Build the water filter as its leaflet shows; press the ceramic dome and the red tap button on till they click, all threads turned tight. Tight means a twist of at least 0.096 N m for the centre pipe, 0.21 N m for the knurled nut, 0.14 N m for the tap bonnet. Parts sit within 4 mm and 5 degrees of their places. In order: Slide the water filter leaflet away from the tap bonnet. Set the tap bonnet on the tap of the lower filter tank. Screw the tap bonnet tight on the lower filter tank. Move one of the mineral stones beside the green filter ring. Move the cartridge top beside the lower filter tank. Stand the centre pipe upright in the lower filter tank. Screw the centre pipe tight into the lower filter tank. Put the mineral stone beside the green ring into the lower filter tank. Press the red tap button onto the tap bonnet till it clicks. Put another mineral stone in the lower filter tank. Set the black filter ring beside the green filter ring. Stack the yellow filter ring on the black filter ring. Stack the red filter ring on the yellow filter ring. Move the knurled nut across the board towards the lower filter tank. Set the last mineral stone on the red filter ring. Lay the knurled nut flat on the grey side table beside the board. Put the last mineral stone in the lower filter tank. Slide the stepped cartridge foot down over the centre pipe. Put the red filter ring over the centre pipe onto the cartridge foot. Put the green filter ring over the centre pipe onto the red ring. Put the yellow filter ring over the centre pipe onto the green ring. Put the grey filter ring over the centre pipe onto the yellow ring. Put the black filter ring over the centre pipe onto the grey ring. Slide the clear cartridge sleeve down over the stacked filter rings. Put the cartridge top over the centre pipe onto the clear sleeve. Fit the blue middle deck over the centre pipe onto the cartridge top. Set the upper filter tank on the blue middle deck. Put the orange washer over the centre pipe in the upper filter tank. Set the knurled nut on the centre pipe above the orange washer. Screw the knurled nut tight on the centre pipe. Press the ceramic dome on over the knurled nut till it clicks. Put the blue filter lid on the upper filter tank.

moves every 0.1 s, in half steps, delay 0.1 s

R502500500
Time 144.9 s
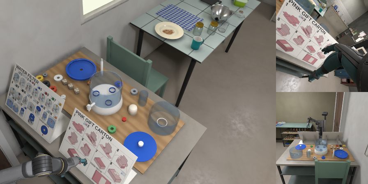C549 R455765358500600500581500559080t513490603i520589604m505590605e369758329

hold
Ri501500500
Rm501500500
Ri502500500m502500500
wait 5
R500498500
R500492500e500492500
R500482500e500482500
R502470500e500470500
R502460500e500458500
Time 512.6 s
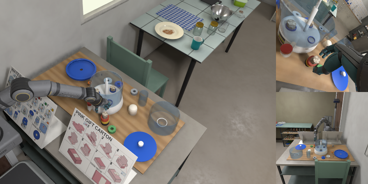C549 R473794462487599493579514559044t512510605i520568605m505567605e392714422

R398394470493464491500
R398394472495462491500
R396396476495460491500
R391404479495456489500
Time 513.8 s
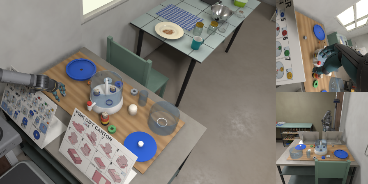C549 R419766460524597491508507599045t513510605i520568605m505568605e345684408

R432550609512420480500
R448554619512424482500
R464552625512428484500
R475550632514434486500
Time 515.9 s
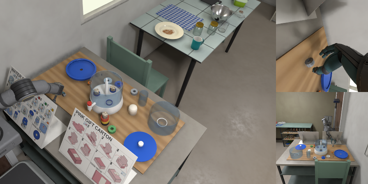C549 R405817511533586538424500565045t513510605i520568605m505568605e394719425

Re484488520
R500500500e477482529
Re475482529
hold
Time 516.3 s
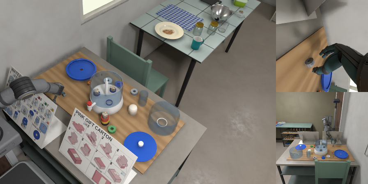C549 R405817511533586538424500565045t513510605i520568605m505568605e393718427

hold
hold
hold
hold
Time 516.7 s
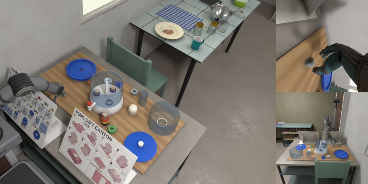C549 R405817511533586538424500565045t513510605i520568605m505568605e391716430

R504510504496498502500
R509524509493496507500
R513536511491494509500
R512544513491496507500
R509546507
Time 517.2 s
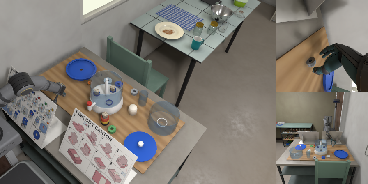C549 R406820512530588536423500564045t513510605i520568605m505568605e390719433

R504542504496498502500
R502530500
hold
R500506500
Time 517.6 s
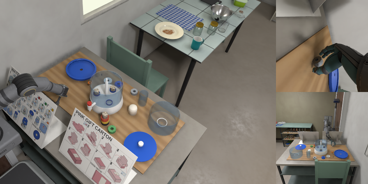C549 R407826512528590534422500563045t513510605i520568605m505568605e392724437

hold
hold
Rt500504500i500497500m500497500
Rt500506500i500495500m500495500
Ri500495500
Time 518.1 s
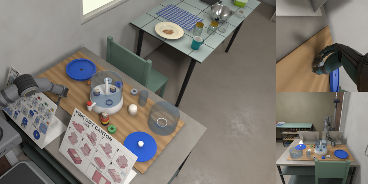C549 R407827512527590534422500562044t513511605i520567605m505567605e392725437

Rt500505500i500495500m501495500
Rt500505500i500495500m501495500
Rt500505500i500495500m500495500
Rt500505500i500495500m500495500
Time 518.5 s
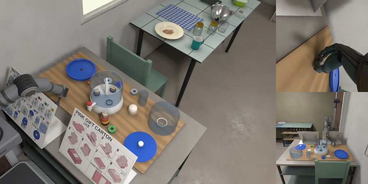C549 R407827512527590534422500562031t513517605i520561605m506561605e392725437

Rt500502499i500499500m499500500
Rt500507498i499498499m500498499
Rt501512497i499496499m500496498
Rt501514497i499493499m500494498
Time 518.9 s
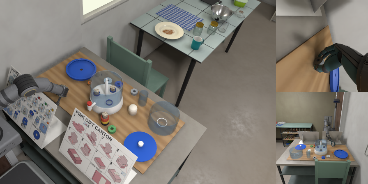C549 R407827512527590534422500562028t513518605i520560605m505559605e392725437

hold
Rt501513497i499492498m500493498
hold
Ri499493498
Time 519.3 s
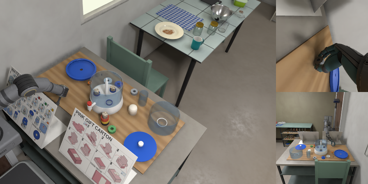C549 R407827512527590534422500562026t513520604i520559606m505559605e392725437

hold
hold
R500480500
R500458498500502500500
R499424494500508500500
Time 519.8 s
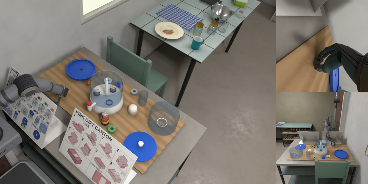C549 R407827512527590534422500562026t513520604i520559605m506559605e392725437

R499400490500514500500
R498378486500520500500
R496366482500526500500e433396464
R494358481500528500500
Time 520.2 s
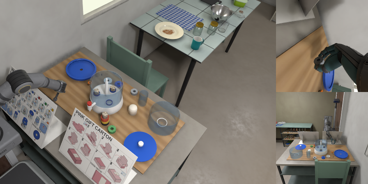C549 R407814511530590533426500567026t513520604i520559605m506559605e387714433

R493356479500532502500
R493362471500542502500
R492370463500556502500
R488382453500570500500
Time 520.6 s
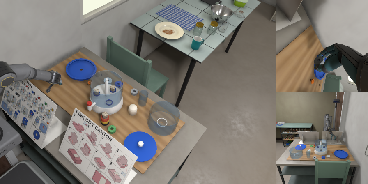C549 R406794509534590528436500577026t513520604i520559605m506559605e374698427

R488396449498576500500
R488414453498572500500
R491428459500564500500
R494438464500556500500
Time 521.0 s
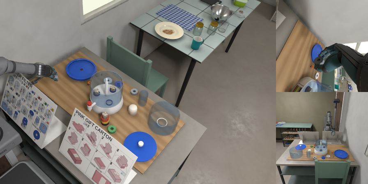C549 R404775500542590512471501596026t513520604i520559605m506559605e356687418

R494444468502552500500
R494446470502550502500
R496446470502548500500
R498446470500550500500
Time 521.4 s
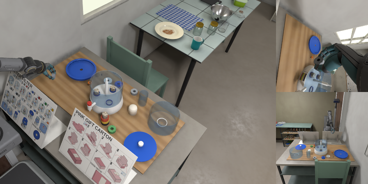C549 R403765494544590500500500600026t513520604i520559605m506559605e346685412

R498436462500558500500
R497424456500570500500
R498422450500580498500
R498436448500582498500
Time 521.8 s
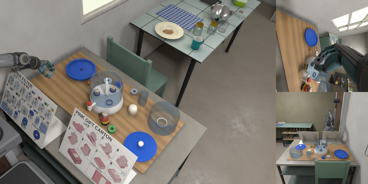C549 R402756489541590488528501596026t513520604i520559605m506558605e339684407

R499480460500564498500
R499528476
R501558490
R502562498500506500500
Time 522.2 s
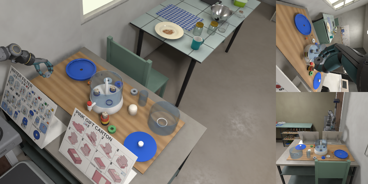C549 R401750481535590474560500580026t513520604i520559605m506558605e336684405

R502546500
R500526500
hold
hold
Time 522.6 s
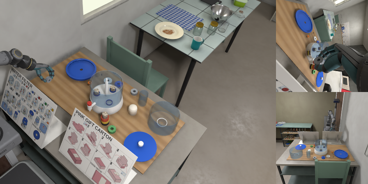C549 R401759481534590472562500578026t513520604i520559605m506558605e338684407

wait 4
R504500500
hold
hold
hold
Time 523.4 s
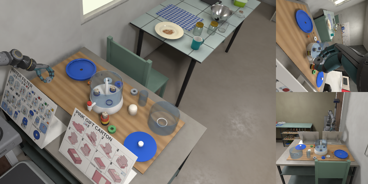C549 R401759481534590473562500578026t513520604i520559605m506558605e338684408

hold
B500498500
B499493500
B499487500
B498480500
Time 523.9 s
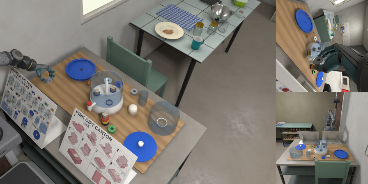C549 R401759481534590473562500578026t513520604i520559605m506558605e339684407

B498474500
B497468500
B496463500
B496458500
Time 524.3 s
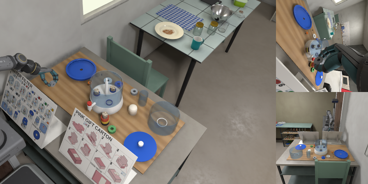C549 R409759474534590473562500578026t513520604i520559605m506558605e346684400

B495452500
B495447500
B494443500
B495439500
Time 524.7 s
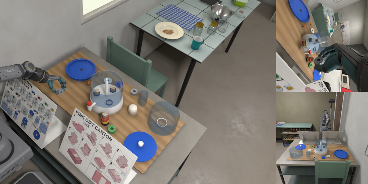C549 R422759460534590473562500578026t513520604i520559605m506558605e360684387

B494435500
B494432501
B493429501
B493427500
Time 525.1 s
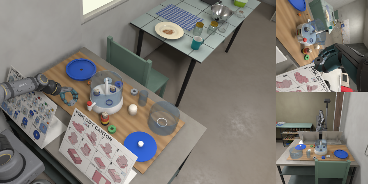C549 R441759442534590473562500578026t513520604i520559605m506558605e379684368

B492425500
B493423500
B493422500
B493422500
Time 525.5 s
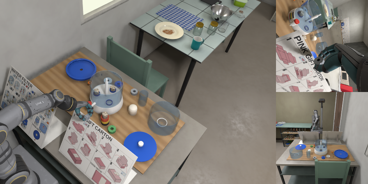C549 R460759423534590473562500578026t513520604i520559605m506558605e401684347

B492422500
B492422500
B493423500
B493425501
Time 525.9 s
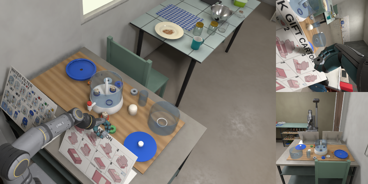C549 R484759401534590473562500578026t513520604i520559605m506558605e424684325

Rt500513497 B493428501
B493430500
B494433500
B494436500
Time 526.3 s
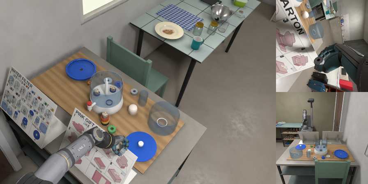C549 R508759377534590473562500578026t512520604i520559605m506559605e446684304

B494440500
B494445500
B495450500
B496454500
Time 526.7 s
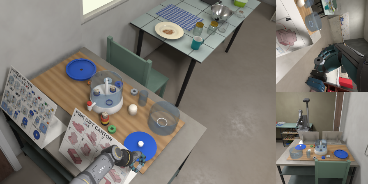C549 R527759360534590473562500578026t512520604i520559605m506559605e464684286

B496459500
B497465500
B497471500
B498476500
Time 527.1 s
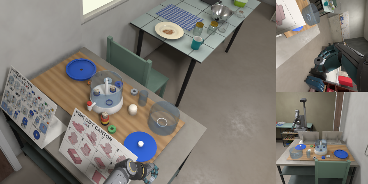C549 R539759348534590473562500578026t512520604i520559605m506559605e477684274

B498482500
B499489500
hold
B500498503
